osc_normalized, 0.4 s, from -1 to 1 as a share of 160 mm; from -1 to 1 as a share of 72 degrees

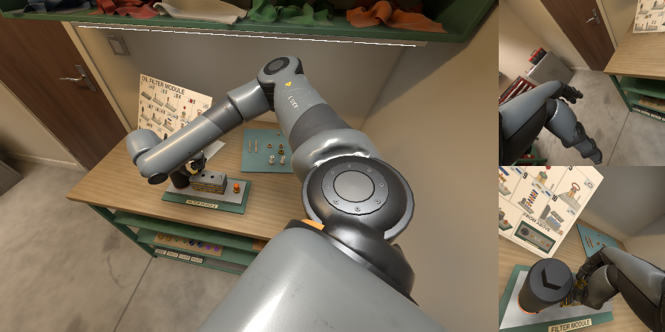R 539 -246 119, 0 -1 -100, 4 -100 1, 19, tips 18 29 123, 25 63 124, 6 66 125, -13 41 57. L 543 273 254, 0 0 -100, -100 0 0, 96, tips 17 13 122, 29 -106 123, 6 -107 125, -18 -107 121. Base. Head -48 48. Camera 104 -58 622, 45 -50 -74, -74 -67 0

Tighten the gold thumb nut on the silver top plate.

[-0.001, 0.014, 0.003, 0.001, 0.002, 0.657, 0.52, -0.003, -0.019, 0.000, 0.001, 0.019, 0.000, 0.000, 0.013, 0.001, 0.000, 0.000, 0.000, -0.001, 0.000, 0.002, 0.000, 0.000, 0.000, -1.00, 0.000, 0.000, 0.000, 0.000, 0.000, 0.000, 0.000, 0.000, 0.000, 0.000, 0.000, 0.000, 0.000, 0.000, 0.000, 0.000, 0.000]
